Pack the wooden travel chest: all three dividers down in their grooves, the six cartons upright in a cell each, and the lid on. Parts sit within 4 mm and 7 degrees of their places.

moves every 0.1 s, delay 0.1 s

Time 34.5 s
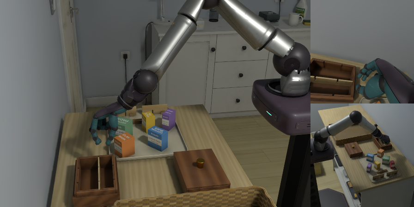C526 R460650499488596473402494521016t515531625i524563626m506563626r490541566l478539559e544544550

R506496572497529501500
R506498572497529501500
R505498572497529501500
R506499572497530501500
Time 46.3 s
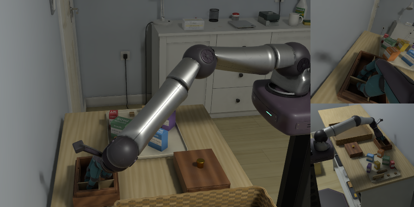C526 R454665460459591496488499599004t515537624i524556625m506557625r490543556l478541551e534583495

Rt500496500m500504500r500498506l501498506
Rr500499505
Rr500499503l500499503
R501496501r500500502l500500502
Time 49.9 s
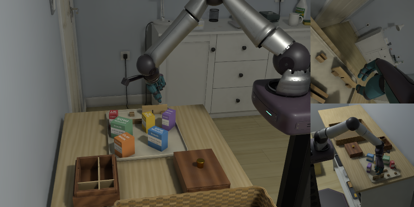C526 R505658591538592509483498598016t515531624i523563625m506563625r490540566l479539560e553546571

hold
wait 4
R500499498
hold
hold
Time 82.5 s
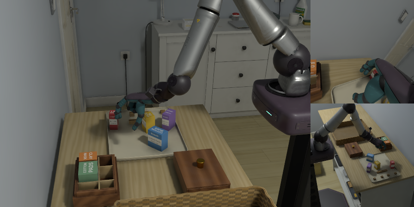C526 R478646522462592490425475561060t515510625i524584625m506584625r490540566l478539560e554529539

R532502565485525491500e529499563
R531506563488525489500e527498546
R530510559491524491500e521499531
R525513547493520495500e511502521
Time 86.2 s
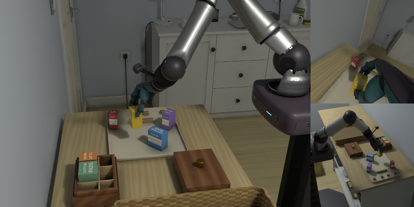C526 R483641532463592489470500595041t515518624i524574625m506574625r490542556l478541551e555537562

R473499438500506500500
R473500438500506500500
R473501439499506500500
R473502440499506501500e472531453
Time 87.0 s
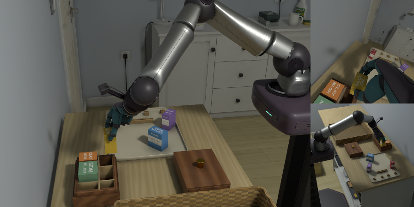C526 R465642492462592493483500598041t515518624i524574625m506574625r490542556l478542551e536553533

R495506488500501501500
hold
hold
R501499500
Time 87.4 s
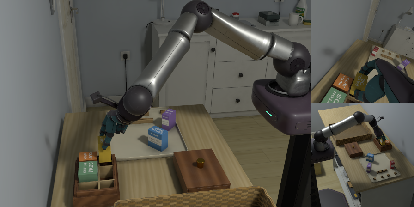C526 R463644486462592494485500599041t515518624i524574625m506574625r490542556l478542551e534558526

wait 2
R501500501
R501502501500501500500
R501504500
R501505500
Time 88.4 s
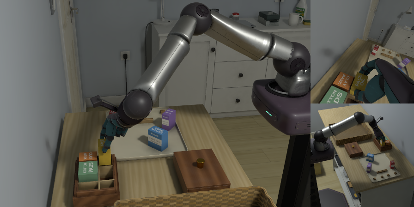C526 R463647485462592495485499599041t515518624i524574625m506574625r490542556l478542551e533559525

R502507501500500500500
R501507501
R501506501
R501506501
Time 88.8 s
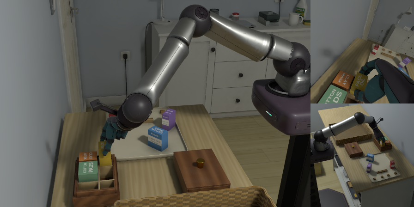C526 R463649486463593496485499599041t515518624i524574625m506574625r490542556l478542551e532561524

R501506501
R501506501
R501506501
R501506501
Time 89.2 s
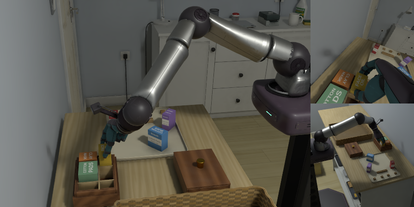C526 R463651486462593496485499599041t515518624i524574625m506574625r490542556l478542551e532562524

R501506501
R501506501e497508501
R501506501
R501506501
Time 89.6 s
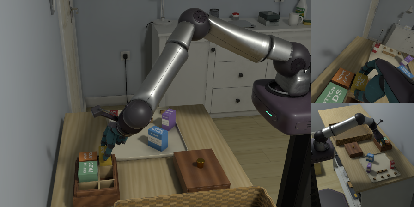C526 R463654485462593496485499599041t515518624i524574625m506574625r490542556l478542551e531563524

R501506501
R501507501
R501507501t501506499i500497499m500497499
R501506501t500501500i500499500m500499500
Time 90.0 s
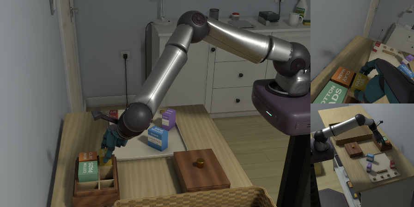C526 R463656486462593495485499599041t515518624i524574625m506574625r490542556l478542551e531565524

Rt500498500i500502500m500502500
R501501501t500496500i500504500m500505500
Rt500494500i500508500m500508500r500499502l500499501
Rr500498506l501497503
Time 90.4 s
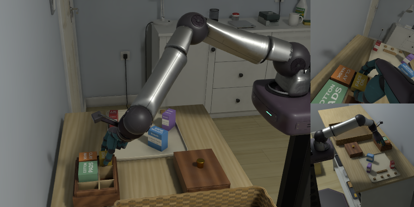C526 R463658486462593495485499599046t515516624i524576625m506576625r490542556l478542551e531566524

Rt500497500r500500505l500499504
Rm500501500r500500503l500499503
Rr500500502l500500502
R500493501r500500502l500500503
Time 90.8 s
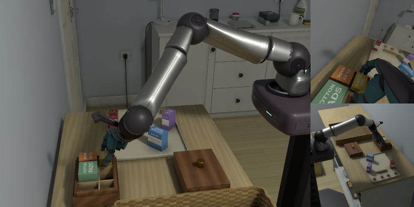C526 R463658486462593495485499599056t515511624i524582625m506583625r490541561l478540555e531566523

R501486502t500495500i500506500m500506500r500500502
R506476508500502500500t500494500i500507500m500507500r500500502l501500502
R513469517500504500500r500500502l501500502
R522471531499508500500t500497500r500500502e510473525
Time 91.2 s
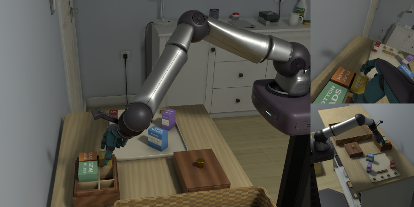C526 R463655486462593496486499599065t515507624i524587625m506587625r490541564l478540558e531564524

R530477543499511500500e512473533
R536485551500514500500r500499501l500499501e513475536
R538490553500514500500
R535495547500512499500e516475523
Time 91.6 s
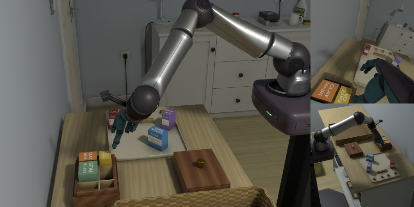C526 R471647498462592499496500600070t515504624i524589625m506589625r490541566l478539559e535554534

R530497540500510499500l501500500e523461493
R525498534500509499500e529454469
R525497534500510500500e534452455
R529497542500512500500e537457454
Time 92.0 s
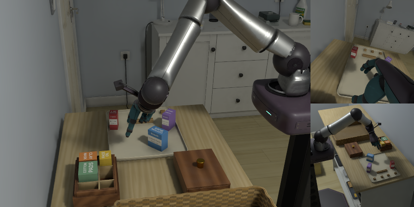C526 R481646512463593504508499600070t515504624i524589625m506589625r490540566l479539560e542543535

R534497550500514500500e536463459
R538497555499515500500e533470467
R539498557499515500500e527477475
R540500557500515500500e522484481
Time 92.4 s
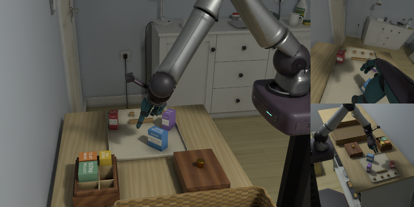C526 R492646526463593508522500598070t515504624i524589625m506589625r490540566l479539560e554530521

R540502557500515500500e516489486
R540504557500515500500e512493489
R539506555500515500500e507497491
R536509551500514499500e501501492
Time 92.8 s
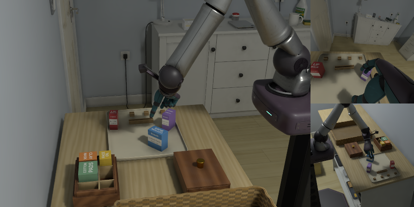C526 R504646545465593514538501593070t515504624i524589625m506589625r490540566l479539560e560525516

R531512543500512499500e495506491
R522514530e491509489
R513513518500505500500e491510488
R506509508e493508491
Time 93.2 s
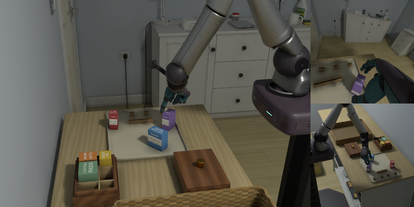C526 R515650560468593518550500587070t515504624i524589625m506589625r490540566l479539560e560526513

Re496505495
hold
hold
R501503500
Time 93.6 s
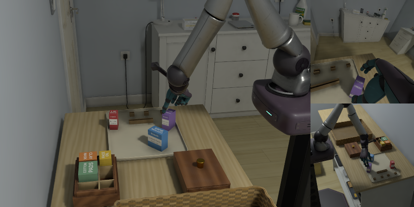C526 R516652562468593519552501585070t515504624i524589625m506589625r490540566l479539560e558528511

R501507500501499500500t500506500i500494500m500495500e495507491
R501514501e490514483
R501519501i500495500m500495500e487520478
R500519501t500505500i500495500m500495500e487520480
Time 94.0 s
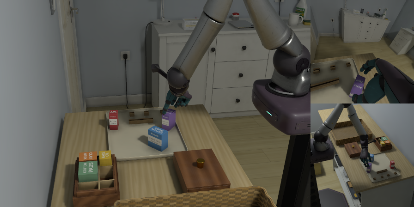C526 R516655561468593519552500586062t515508624i524585625m506586625r490540566l479539560e557530509

R501515501t500505500i500495500m500495500
R501509500i500495500m500495500
Rt500499500i499500500m500495500
Rt500502500i500499500m500499500
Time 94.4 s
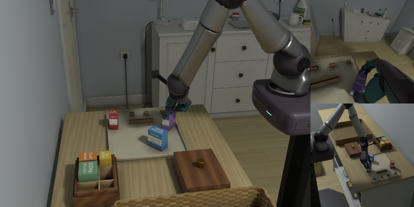C526 R516660562468593519551500586054t515512624i524580625m506581625r490540566l479539560e553535504

Rt500507500i500497500m500498500r500500499l500500499
Rt500512499i500495500m500497499r500500497l500500497
Rt500512499i499494500m500495499l501500497
R500497501t500512499i499493500m500494499r500500497
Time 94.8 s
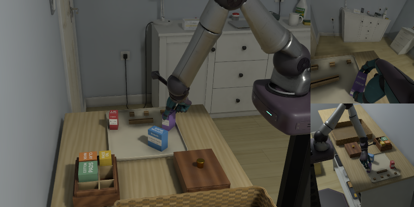C526 R516660561468593519551500586051t515513624i524579625m506580625r490540564l479539558e553535503

R501490501i499493499m500493499r500500497l501501497e507496494
R500478500500499500500t501512499e516489489
R498462497500497500500m500494499r500500497l500500498e529481484
R495450490500494500500r500501497l500500498e539472487
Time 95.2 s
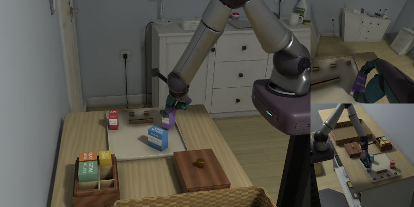C526 R516656561468593519551500586050t515513624i523578625m507579625r490540561l479540555e555534502

R490443482500489500500e547466496
R484444472500482500500
R479449464500476500500r500501498l500501498
R474457456500471500500
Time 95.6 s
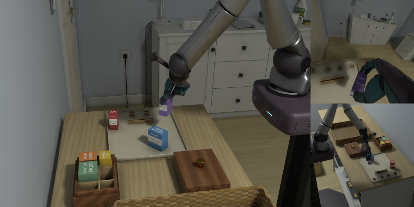C526 R512639554466593514538500592050t515513624i523578625m507579625r490541558l479540553e569524499

R470465451500468500500
R468472447500466500500r500501499l500501499
R466478445500464501500
R465484443500463501500
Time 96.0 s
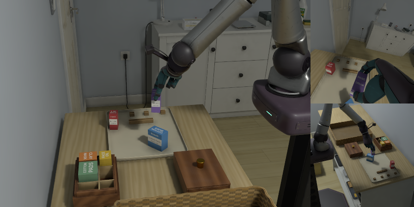C526 R502628538463593502504500600050t515513624i523578625m507579625r490542556l478541551e581517502

R465488442500463501500
R465492441500462500500
R464494441500462500500
R464497442500462500500
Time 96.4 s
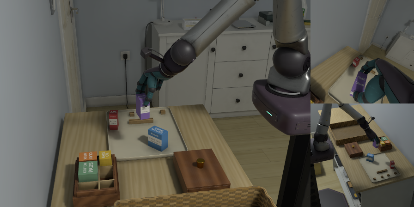C526 R490624518466593487462499593050t515513624i523578625m507579625r490542556l478541551e584515502

R463498442499462500500
R463500441499462501500
R463501441499462501500
R463503441499462501500
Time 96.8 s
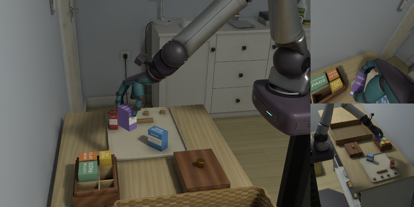C526 R478624498475593474427500568050t515513624i523578625m507579625r490542556l478541551e579517503

R463505441499462500500
R462507441499462500500
R462509442499462500500
R462512443498463501500
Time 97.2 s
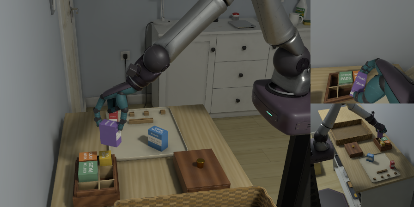C526 R467627478489593466405500532050t515513624i523578625m507579625r490542556l478541551e566522512

R463517444498464501500e433562557
R468525454498470501500e439568545
R476536467498478501500
R486539481498487501500
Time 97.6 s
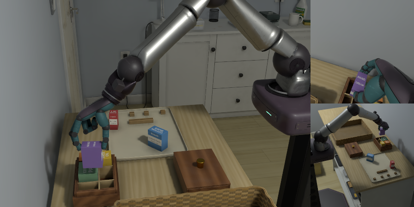C526 R456633459502593464400500493050t515513624i523578625m507579625r490542556l478541551e545539528

R494535491
R499524497
R501513500
hold
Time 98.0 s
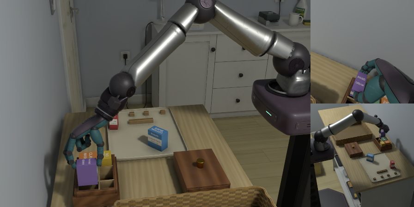C526 R453644456505593463401499485050t515513624i523578625m507579625r490542556l478541551e537551530

hold
hold
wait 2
R500501500499500500500
R500503500
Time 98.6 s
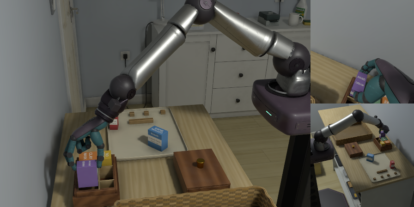C526 R453645456505593463401499485050t515513624i523578625m507579625r490542556l478541551e536552530

R500505500
R500506500t502513499m499495499r499501500
R501506500
R501506500
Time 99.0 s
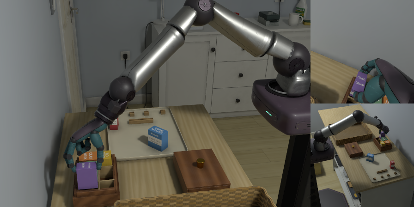C526 R453647456505593463401499485050t515513624i523578625m506579625r490542556l478541551e536553530

R501506501
R501506501
R501506501
R501506501
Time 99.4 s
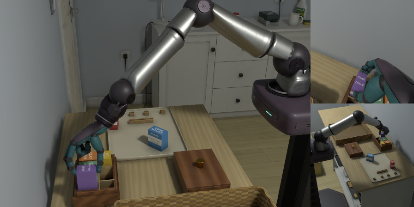C526 R453649456505593463401499485050t516514625i523579625m506579625r490543556l478541551e535554529

R501506501
R501506501
R501506501
R501506501
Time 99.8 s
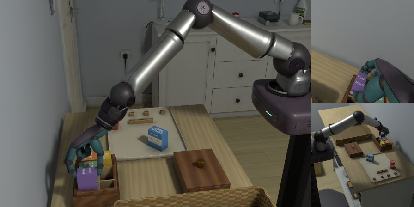C526 R453651456505593463401499485050t516514625i523579625m506579625r490543556l478541551e535555528

R501506501t500512499i500494500
R501506501
R501506501
R501506501
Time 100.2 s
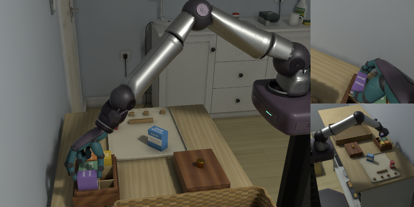C526 R453654456505593463401499485050t516513625i524579626m506579625r490543556l478541551e534556528

R501506501
R501506500
R501506500
R501506500t500509499i500495499m500496499
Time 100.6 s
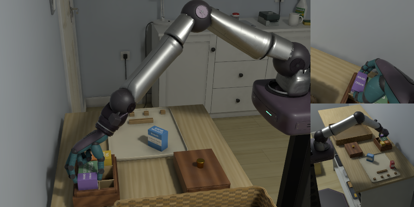C526 R453656456505593463401499485050t515513625i524579626m506579625r490543556l478541551e534557527

R501505501t500503500i500498500m500499500
R501504501t500499500i500501500m500501500
Rt500497500i500504500m500503500
R501501501t500495500i500505500m500505500
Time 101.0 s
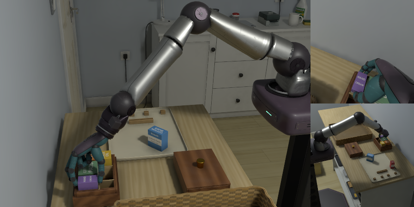C526 R453658455505593463401499485052t515512625i524579626m506580626r490543556l478541551e533559526

Rt500493500i500508500m500508500r500498503l500499504
Rt500496500i500506500m500506500r501497504l500499503
Ri500503500m500503500r500498506l501498505
Rl501500503
